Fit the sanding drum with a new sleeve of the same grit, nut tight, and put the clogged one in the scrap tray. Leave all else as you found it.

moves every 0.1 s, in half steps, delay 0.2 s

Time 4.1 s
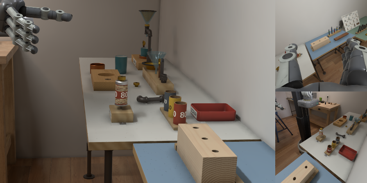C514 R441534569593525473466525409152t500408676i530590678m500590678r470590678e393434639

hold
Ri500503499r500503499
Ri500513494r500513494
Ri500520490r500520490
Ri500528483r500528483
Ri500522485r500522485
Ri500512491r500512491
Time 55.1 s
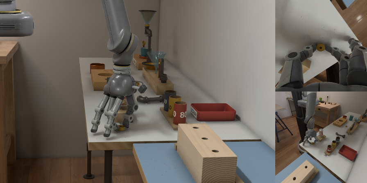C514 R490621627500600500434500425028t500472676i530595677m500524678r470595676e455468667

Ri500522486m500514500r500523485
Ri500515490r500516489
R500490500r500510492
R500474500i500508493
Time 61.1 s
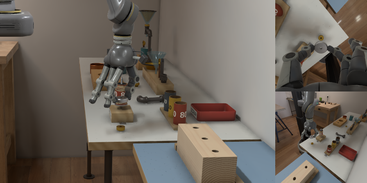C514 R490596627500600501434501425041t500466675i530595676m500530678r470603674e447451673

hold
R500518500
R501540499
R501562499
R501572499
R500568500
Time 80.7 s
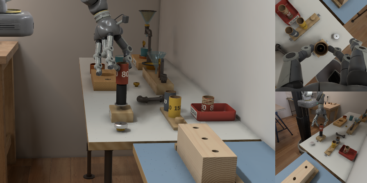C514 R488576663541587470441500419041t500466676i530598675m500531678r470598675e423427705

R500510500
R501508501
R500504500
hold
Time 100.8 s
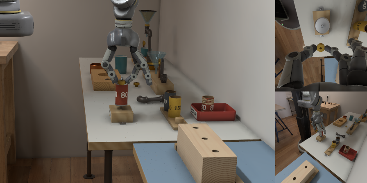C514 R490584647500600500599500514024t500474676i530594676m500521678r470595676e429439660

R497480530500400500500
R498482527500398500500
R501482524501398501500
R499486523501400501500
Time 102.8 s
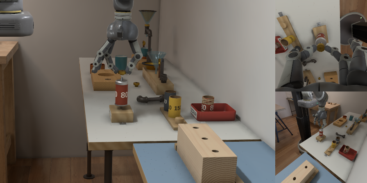C514 R489579663500600500401500512024t500474676i530594676m500521678r470594676e418443642

R500500500
R500504500
R500508500
R499508501
R499508501
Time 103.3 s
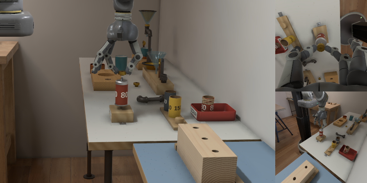C514 R489580663500600500401500512024t500474676i530594676m500521678r470594676e419444642

R500508500
R500506500
R500504500
R500504500
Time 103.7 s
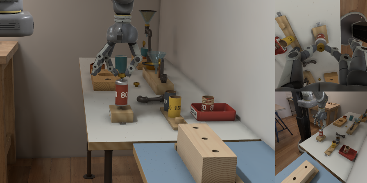C514 R489582663500600500401500512024t500474676i530594676m500521678r470594676e420445642

R500504500
R500504500
R500504500
hold
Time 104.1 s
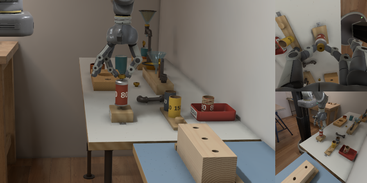C514 R489583663500600500401500512024t500474676i530594676m500521678r470594676e420445642

hold
R501500501500526500500
R501500501500556500500
R501500501500578500500
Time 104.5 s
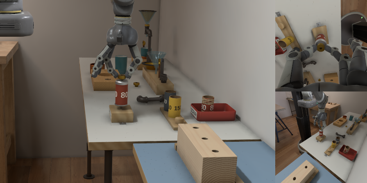C514 R489583662500600500401500515024t500474676i530594676m500522678r470594676e420445642

R501500501500594500500e509490522
R501500501500602500500
R503500500500604500500
R503500500500604500500
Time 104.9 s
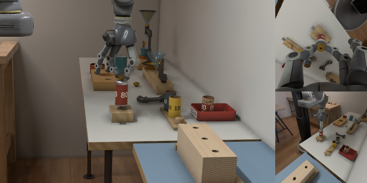C514 R489583663500600500430500571024t500475675i530594676m500522678r470594676e422443646

R503500500500604500500
R501500499500606500500
R501500499500606500500
R501500499500604500500
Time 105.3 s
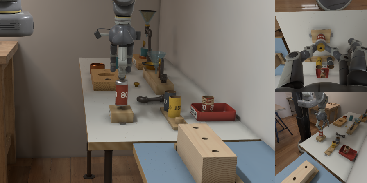C514 R489583663500600500503500600024t500475675i530594676m500522678r470594676e424440653

R501500499500604500500e512494527
R501500499500606500500
R500500497500606500500
R500500497500604500500
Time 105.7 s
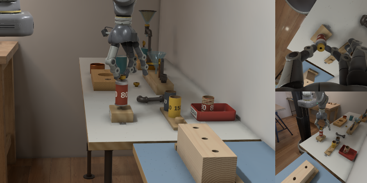C514 R489583663500600500575500566024t500475675i530594676m500522678r470594676e427437661

R500500497500604500500
R499502499500604500500
R499502499500604500500
R499500499500604500500
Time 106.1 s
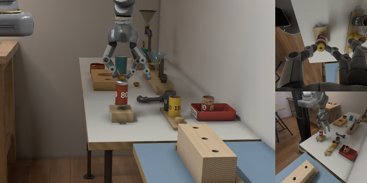C514 R489584663500600500599500490024t500475675i530594676m500522678r470594676e429436668

R499500499500604500500
R499500499500606500500e509500530
R497500500500606500500
R497502500500604500500
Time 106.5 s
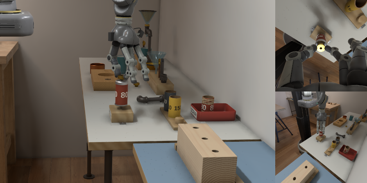C514 R489584663500600500561500421024t500475675i530594676m500522678r470594676e432435677

R499502501500604500500
R499500501500604500500
R499500501500604500500
R499502501500604500500
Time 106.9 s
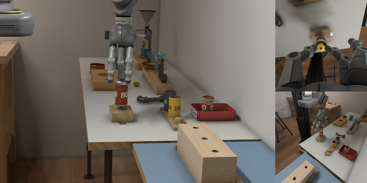C514 R489584663501600500483500401024t500475675i530594676m500522678r470594676e434435684

R499502501500604500500e513506537
R500500503500604500500
R500502503500604500500
R500502503499604501500
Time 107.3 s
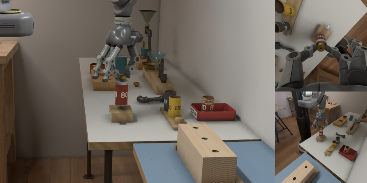C514 R489584662501600500417501445024t500475675i530594676m500522678r470594676e436436693

R501500501499604501500e513514543
R501500501500604500500
R501502501500602500500
R501502501500588500500e517524550
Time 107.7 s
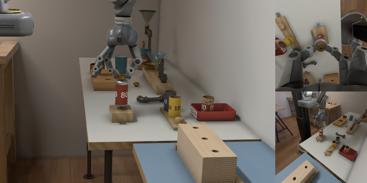C514 R489584663500600500403500523024t500475675i530594676m500522678r470594676e439439703

R501500501500568500500e516530559
R503500500500538500500
R503502500500512500500
hold
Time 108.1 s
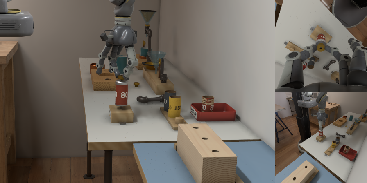C514 R489584663500600500433500575024t500475675i530594676m500522678r470594676e442444714

hold
R500500500500500500500
R500500500
hold
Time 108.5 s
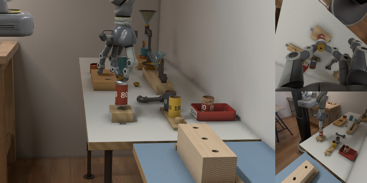C514 R489584663500600500436500577024t500475675i530594676m500522678r470594676e443445716

hold
R500500500500500500500
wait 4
R501500501500498500500t500504499m500493498
R503502500500492500500t500499500m500499500e505508512
R503502500500470500500t500498500m500501500e504506510
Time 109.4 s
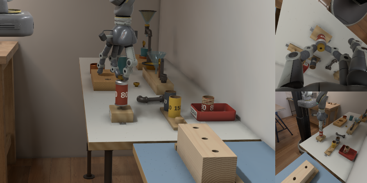C514 R489584663500600500436500577024t500475675i530594676m500522678r470594676e443445716

R501502501500444500500t500497500m500502500
R500500500500420500500t500496500m500503500
R499500496500404500500t500494500i500509496m500507500r500509496
R499500499500398500500t500496500i500519490r500519490
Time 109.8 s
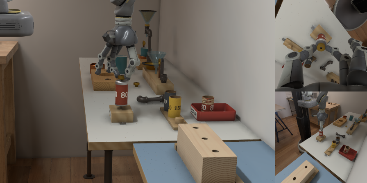C514 R489584663500600500420500559028t500473676i530594676m500524678r470594676e443445716

R501500501500396500500m500504500r500520489
R500500500500394500500i500519488r500516490
R500500500500396500500i500513491r500510492
R500500500500396500500i500510492r500506495e485484448
